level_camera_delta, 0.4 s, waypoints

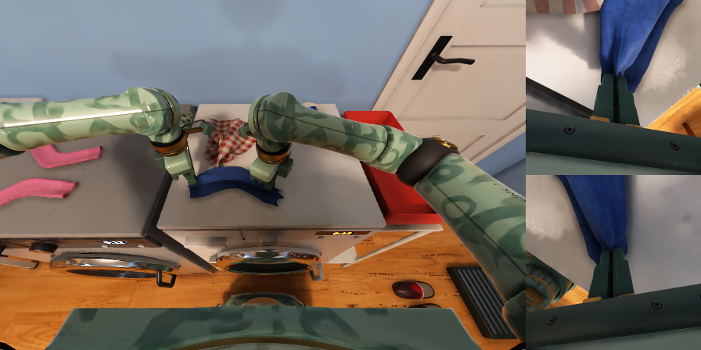R 19 397 255, -1 100 0, 51 1 86, 2. L -196 399 276, 1 100 -1, 39 -2 -92, 3. Base. Head 0 54. Camera 1293, 0 81 58, 100 0 0

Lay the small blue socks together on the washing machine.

R499508493500500500499 L500508493500500500499 B500500500
